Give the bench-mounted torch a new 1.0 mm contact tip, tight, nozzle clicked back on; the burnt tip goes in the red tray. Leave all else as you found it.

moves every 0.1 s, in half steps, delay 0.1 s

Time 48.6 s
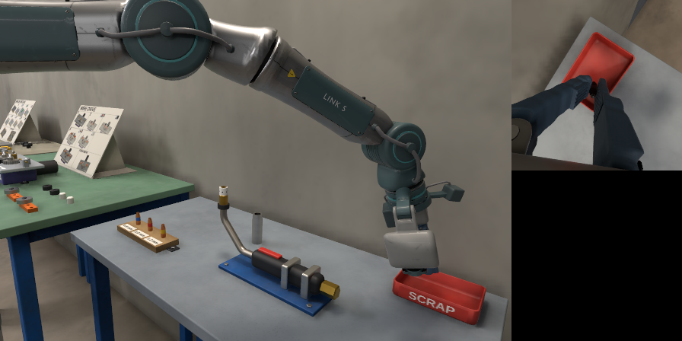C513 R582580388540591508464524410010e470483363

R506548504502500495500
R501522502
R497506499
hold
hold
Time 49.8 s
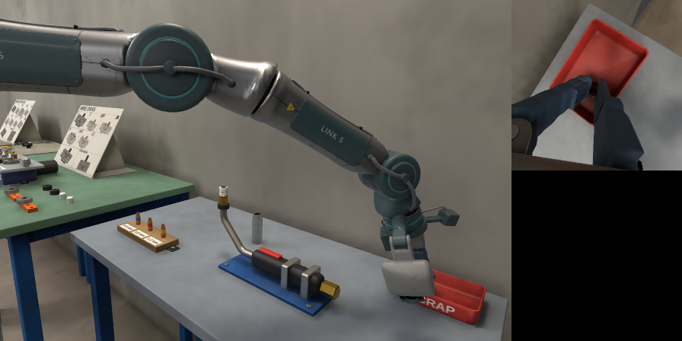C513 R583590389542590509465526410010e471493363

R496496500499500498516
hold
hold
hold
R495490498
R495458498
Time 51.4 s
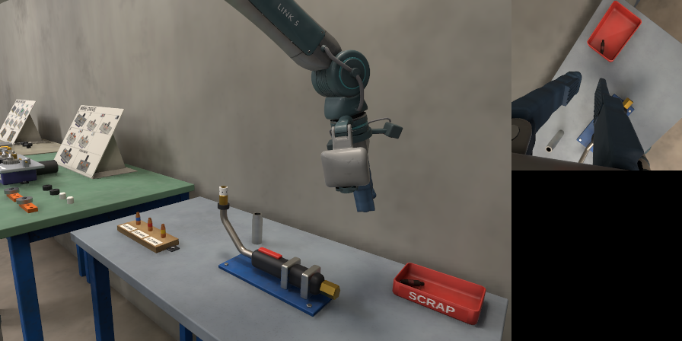C513 R551553401527596508466517408026e455443369

R371466547492490524500
R370472548491490522500
R371476549493490521500
R368480548493488519500
R370484548493486517500
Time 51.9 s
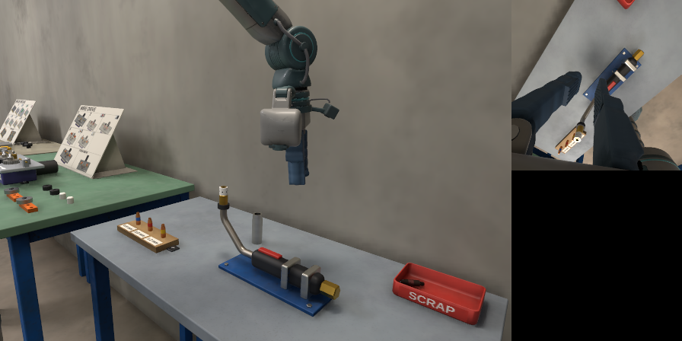C513 R519545413509600503472505404026e441428375

R371490549494486512500
R371494551497484508500
R371500549498482505500
R371504549499482503500
R373510550501482502500
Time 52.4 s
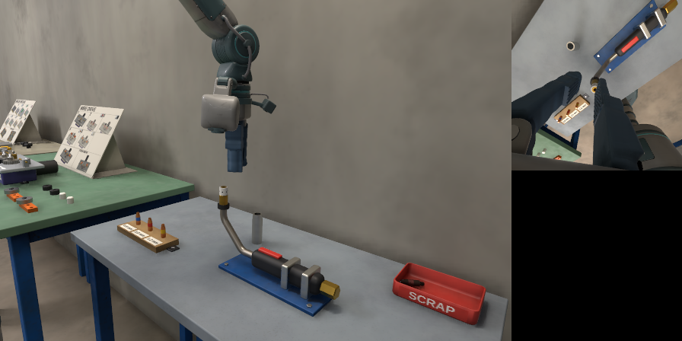C513 R486542426501600499485499401026e426418381

R373516550501480502500
R375526549501478502500
R377536549501478502500
R384548545501478502500
R391562542501478502500
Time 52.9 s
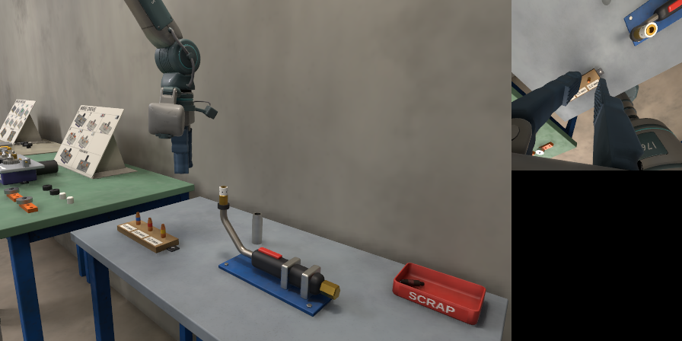C513 R453548438501600499503499400026e412413389

R405582537501482502500
R424596530501486502500
R451598519501492502500
R478586509501496502500
R492554502
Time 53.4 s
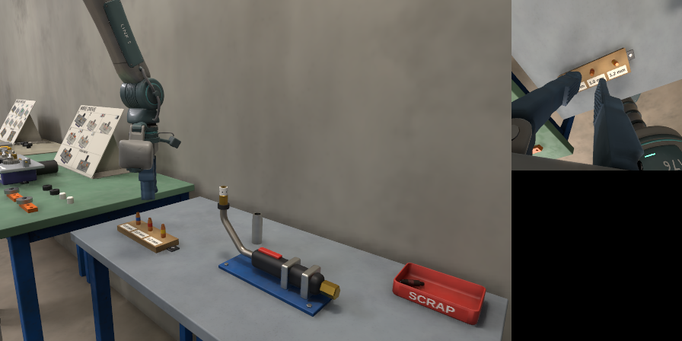C513 R432567446501600499517499401026e408423405

hold
hold
hold
hold
hold
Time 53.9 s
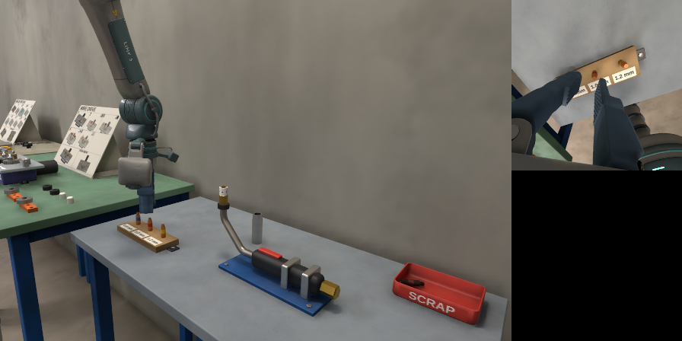C513 R430576447500600499518499402026e409427409

R503500496
R505500497
hold
hold
hold
R502514495
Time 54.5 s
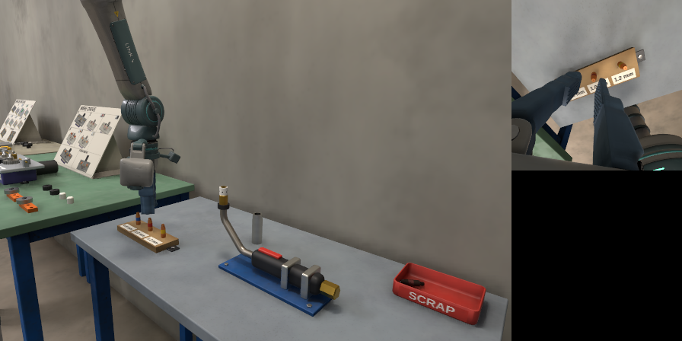C513 R431577447500600499518499402026e410428409

R501532493
R502544495
R500544500
R499536503
R498526501
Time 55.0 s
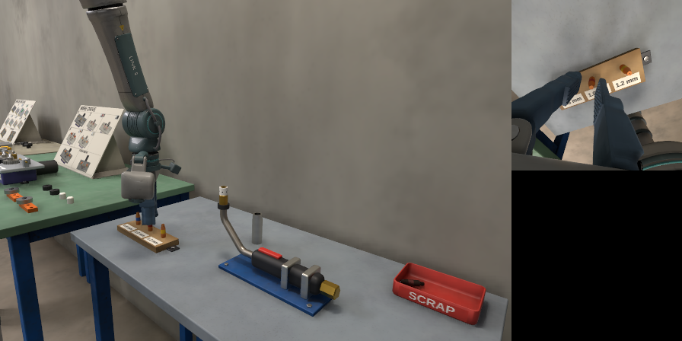C513 R432584447500600499518499402026e412434413

R499512498
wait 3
R499498498
hold
hold
R499496498
hold
hold
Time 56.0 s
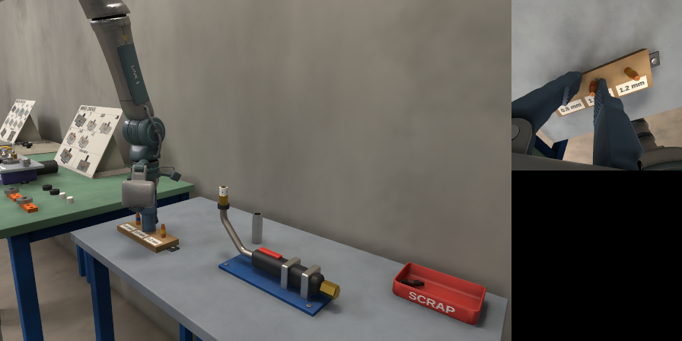C513 R432589447500600499518499402026e413437414

hold
R499498498500500500474
hold
hold
hold
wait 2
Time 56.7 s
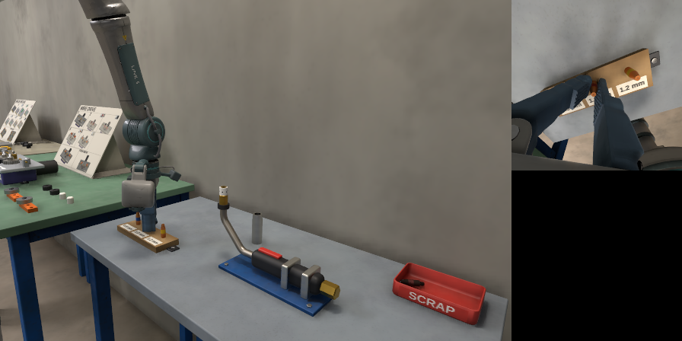C513 R431589447500600499518499402010e413437414

R499486498
R498464496
R505434493502496499500
R521410488500490500500
R539400479500486500500
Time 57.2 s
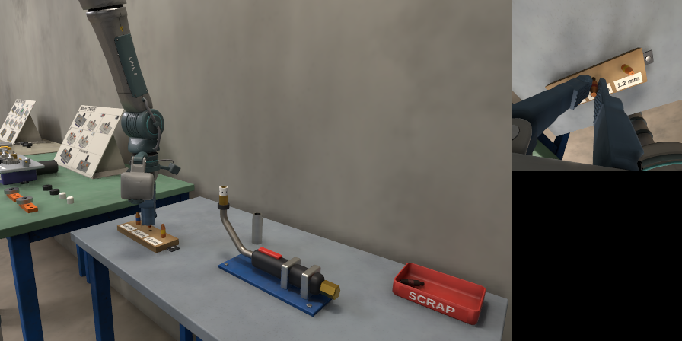C513 R432582447500600499519499402010e411431411

R555402471498486501500
R569410464498488501500
R579416462500488500500
R586424456500488500500
R589430455499488498500
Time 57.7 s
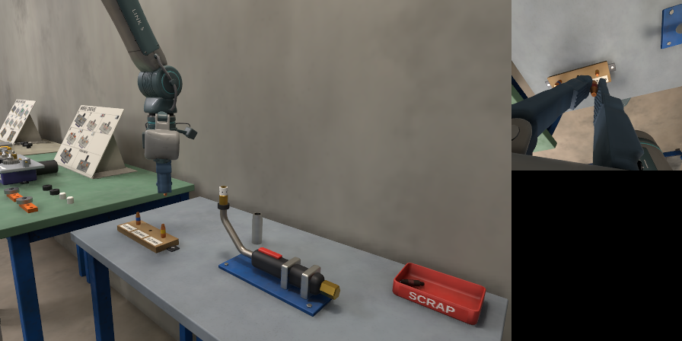C513 R447558440500600500530500405010e412417394

R591438454497490499500
R595442452499492498500
R593452453499492498500
R589462455
R573482462497496499500
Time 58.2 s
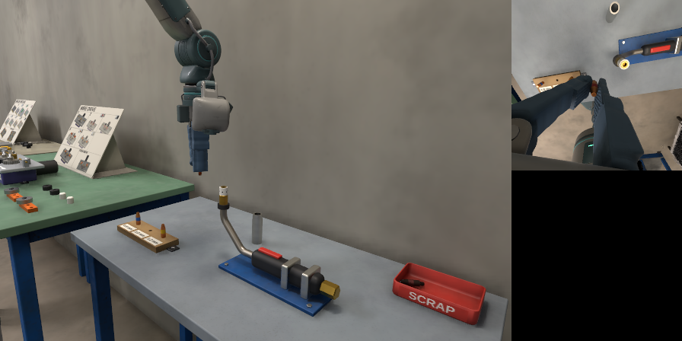C513 R471543428500600500539500408010e419413382

R550504474
R525514488
R509506496
hold
hold
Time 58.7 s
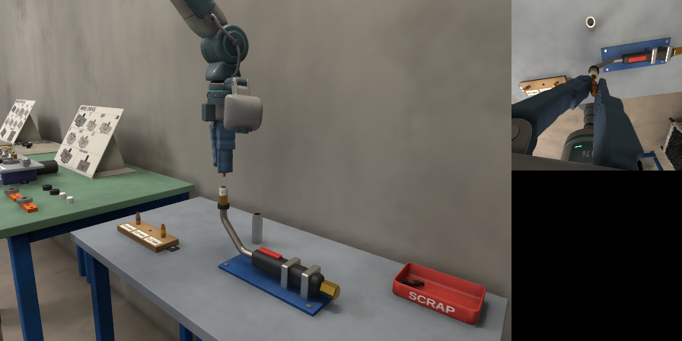C513 R483542423500600499541499409010e425416380

hold
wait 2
R496498502
hold
hold
R497498499
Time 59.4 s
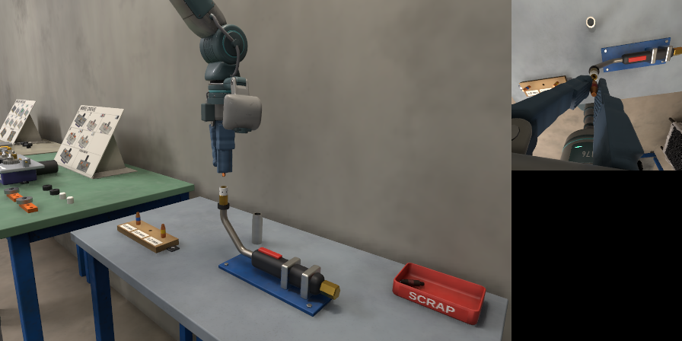C513 R483542423500600499541499409010e425416380

hold
R497500499
R497516499
R497530499
R497530499
R497516499502500499500
R497508499
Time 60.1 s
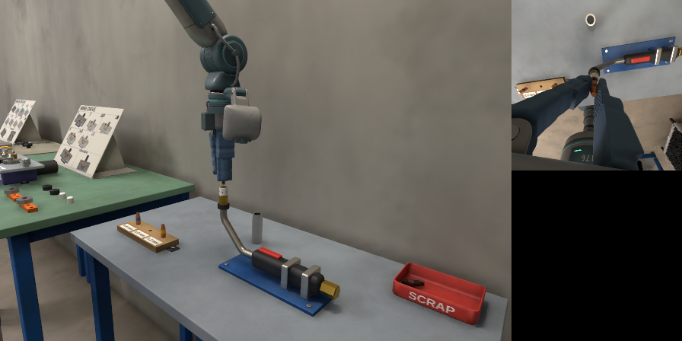C513 R483548423500600499541499409010e427418381

R497506499
R497506499
hold
hold
R495500498500550500500
